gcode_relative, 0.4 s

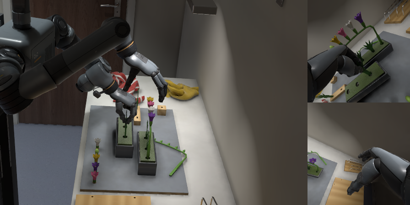R 560 -231 441, 0 0 -100, 100 0 0, 96, tips 17 -13 122, 29 106 123, 6 107 125, -18 107 121. L 458 33 161, 7 4 -100, -99 -13 -8, 0, tips 17 -41 123, 24 -54 124, 6 -52 125, -14 -43 57. Base. Camera 752 -1475 1092, -11 87 -48, 98 18 9

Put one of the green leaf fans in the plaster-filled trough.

T2 G91 G1 X-0.9 Y0.1 Z-2.8 A0.0 B0.0 C0.0 S0.5
